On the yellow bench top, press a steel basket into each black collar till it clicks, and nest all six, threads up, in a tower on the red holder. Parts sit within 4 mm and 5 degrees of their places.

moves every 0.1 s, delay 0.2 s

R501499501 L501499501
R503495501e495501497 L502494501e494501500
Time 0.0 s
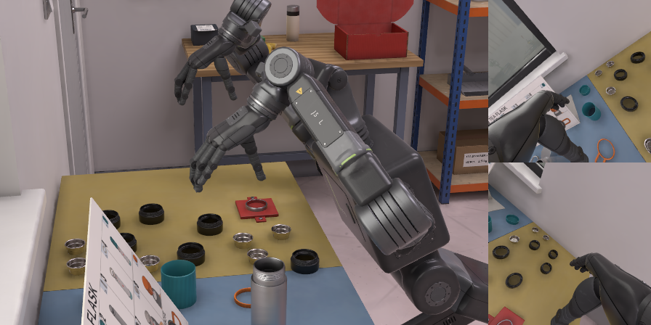C522 R475624659500600500403500477096t515488623i521606624m504606625r487607622l472604602e497616733 L489631562500600500597500523096t515512623i521394624m504394625r487393622l472396602e555630520

R505486501500500501500e490498493 L504485502500500501500e487500501
R505476502e490492491 L505476502e483495503
R504471502500500501500e492487490 L505471502499500501500e482490506
R502472501e495485491 L502471501e484488507
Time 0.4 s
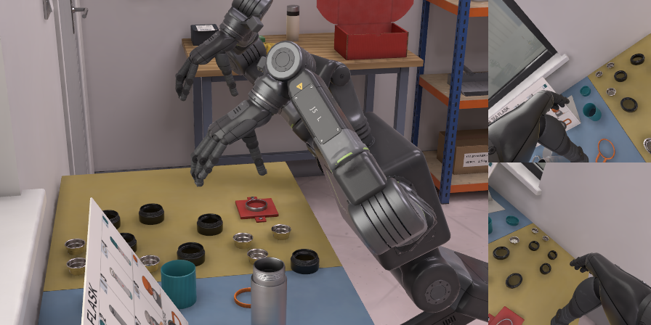C522 R476620659499600500403499477096t515488623i521606624m504606625r487607622l472604602e495615732 L489627562499600500597501523096t515512623i521394624m504394625r487393622l472396602e552630521

R500477500e498485495 L500477501e490488506
R498482500e500485498 L498482500e495488505
R497486500500500499500e501486500 L497486499500500499500e499487503
R497492500e500489502 L497492500e503489501
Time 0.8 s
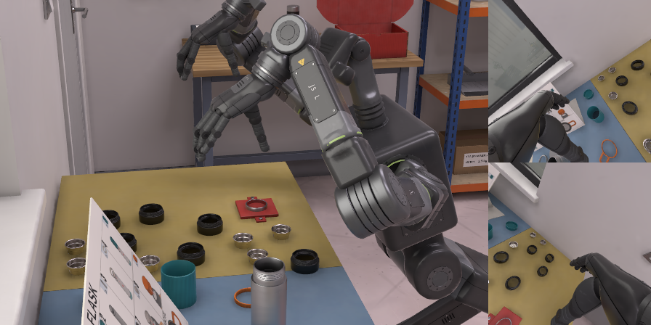C522 R476609659499600500403499477096t515488623i521606624m504606625r487607622l472604602e494609728 L490617562499600500597501523096t515512623i521394624m504394625r487393622l472396602e547625523

R497499500e499497501 L497499500500500499500e500496499
R499501500500500500500 Le500500500
hold
hold
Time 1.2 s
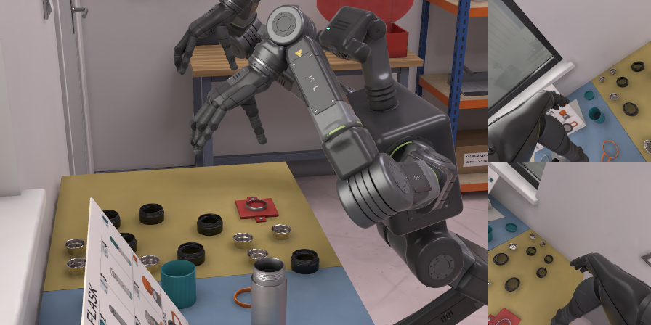C522 R475607659500600500403500477096t515488623i521606624m504606625r487607622l472604602e494604729 L489614562500600500597500523096t515512623i521394624m504394625r487393622l472396602e547621524

hold
B499500496
B496500483
B491500465
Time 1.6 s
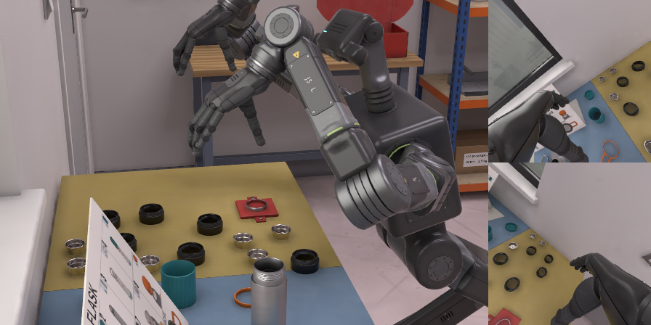C522 R475607659500600500403500477096t515488623i521606624m504606625r487607622l472604602e494605728 L488614562500600500597500523096t515512623i521394624m504394625r487393622l472396602e547621524

B487500450
B486500442
R502498502 B486500443
B488500453
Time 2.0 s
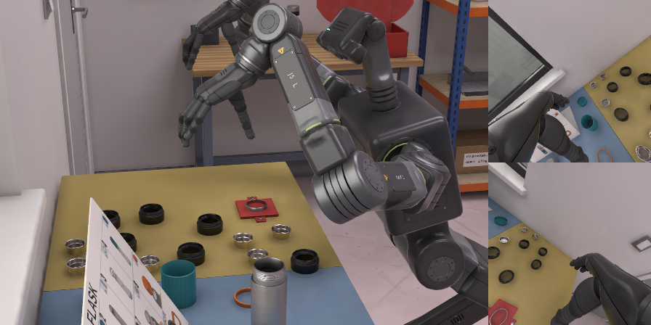C522 R480607673500600500401500488096t515488623i521606624m504606625r487607622l472604602e504605738 L483614574500600500599500512096t515512623i521394624m504394625r487393622l472396602e539621529

B493500470
hold
hold
hold
